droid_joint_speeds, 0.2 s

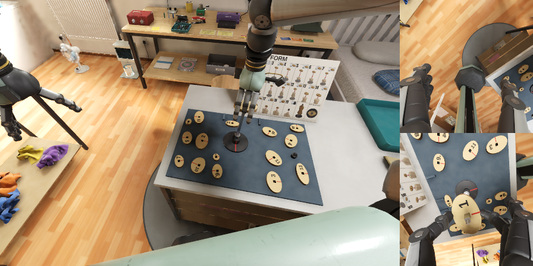R joints 126 34 -134 98 -69 28 -2, 527 -269 251, -3 -4 -100, -85 53 1, 50, tips 0 -34 145, 23 78 144, 0 33 146, -23 79 145. L joints 139 46 -135 101 -79 31 -112, 496 345 332, 1 0 -100, 40 -92 0, 126, tips 0 76 145, 23 -74 147, 0 -74 147, -23 -74 147. Torso joints 737. Base. Camera 99 -12 680, 60 -11 -79, -19 -98 0

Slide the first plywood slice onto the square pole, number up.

[-0.24, 0.76, 0.37, 0.33, 0.24, -0.45, -0.09, 0.73, 0.000, 0.000, 0.000, 0.000, 0.011, -0.007, 0.000, 0.000, 0.000, 0.000, 0.014, -0.006, 0.00, 0.00, 0.00, 0.00, 0.00, 0.00, 0.00, 0.00, 0.000, 0.000, 0.000, 0.000, 0.000, 0.000, 0.000, 0.000, 0.000, 0.000, 0.000, 0.000, 0.001, 0.000, 0.000, 0.00]
